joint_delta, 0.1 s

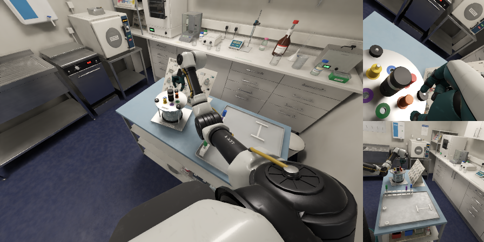R joints 52 13 72 27 -89 -24, 651 -289 245, 3 0 -100, 91 41 3, 20, tips 15 22 124, 16 72 125, 6 43 74, -10 42 63, -21 39 59. Torso joints 449. Base. Head -25 50. Camera 64 -36 688, 58 -27 -77, -42 -91 0

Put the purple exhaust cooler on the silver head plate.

R389554663485476605501t500500500i500499500m500500500r500500501l500500500 B500500500 E501500
